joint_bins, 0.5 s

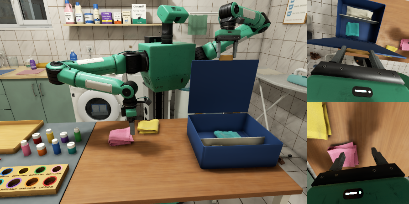R joints 87 83 -101 139 -101 81 -22, 356 -352 911, -1 0 -100, 98 -19 -1, 80. L joints 136 44 -96 121 -60 88 55, 428 142 1253, 22 -9 -97, -36 -93 0, 70. Torso joints 629. Base. Camera 1133 -566 1391, -85 37 -39, 40 92 0

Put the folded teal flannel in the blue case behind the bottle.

128 128 128 128 128 128 128 185 126 139 123 123 121 135 127 150 128 104 131 113
